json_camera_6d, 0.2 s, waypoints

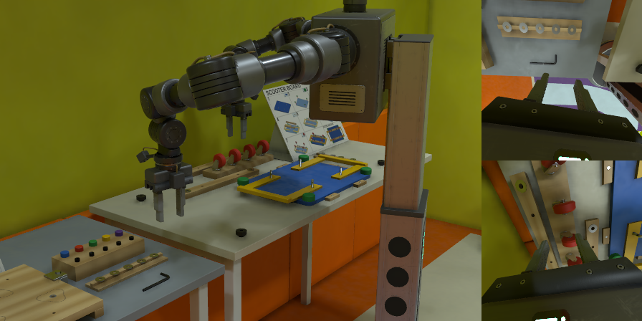R -15 -96 2504, 2 96 28, 78 16 -61, 51. L -173 131 1672, 0 96 28, 76 -18 62, 49. Base. Camera 727, 0 -96 -28
{"right": {"position": [-0.015, -0.096, 2.504], "rotation": [0.632, -0.223, 0.742, 0.775, 0.163, -0.610], "gripper": 0.051}, "left": {"position": [-0.173, 0.131, 1.672], "rotation": [-0.645, -0.210, 0.735, 0.765, -0.180, 0.619], "gripper": 0.049}, "base": [0.000, 0.000, 0.000]}

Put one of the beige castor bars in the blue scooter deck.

{"right": {"position": [-0.072, -0.081, 2.517], "rotation": [0.632, -0.213, 0.745, 0.775, 0.176, -0.607], "gripper": 0.051}, "left": {"position": [-0.174, 0.131, 1.672], "rotation": [-0.645, -0.210, 0.735, 0.764, -0.181, 0.619], "gripper": 0.049}, "base": [0.000, 0.000, 0.000]}
